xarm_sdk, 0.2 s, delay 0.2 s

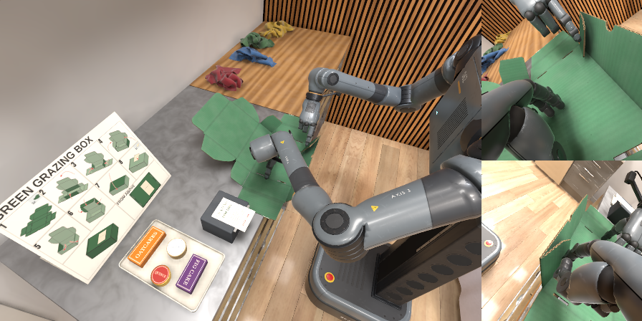R 462 -170 851, 1 -9 -100, -5 99 -9, 0, tips 35 77 94, 30 111 120, 6 41 65, -13 37 59. L 540 44 818, 2 -2 -100, -12 99 -2, 89, tips 17 6 124, 28 -99 124, 6 -100 125, -17 -99 121. Base. Camera 356 658 1555, 30 -59 -75, -89 -45 -1
right.set_servo_cartesian([461.8, -170.0, 850.9, -174.6, 0.6, -176.9])
right.set_gripper_position(0)
right.move_thumb(35.5, 77.2, 94.4)
right.move_index(29.6, 110.7, 119.9)
right.move_middle(5.6, 40.5, 64.9)
right.move_ring(-13.0, 37.3, 59.1)
left.set_servo_cartesian([539.6, 44.1, 817.6, -178.9, 1.1, -173.2])
left.set_gripper_position(784)
left.move_thumb(16.7, 5.7, 123.6)
left.move_index(28.4, -99.0, 124.3)
left.move_middle(5.6, -99.7, 124.5)
left.move_ring(-17.3, -99.3, 120.9)
base.move(0.0, 0.0, 0.0)

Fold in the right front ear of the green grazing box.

right.set_servo_cartesian([464.8, -169.6, 871.1, -175.0, -0.1, -176.4])
right.move_thumb(35.4, 77.1, 94.5)
right.move_index(29.6, 109.8, 119.9)
right.move_middle(5.6, 40.6, 64.8)
right.move_ring(-12.9, 37.4, 58.8)
left.set_servo_cartesian([537.5, 45.8, 800.8, -180.1, 0.1, -173.4])
left.set_gripper_position(816)
left.move_thumb(16.7, 5.1, 123.9)
left.move_index(28.1, -99.2, 124.3)
left.move_middle(5.6, -107.9, 125.2)
left.move_ring(-17.7, -98.8, 120.9)
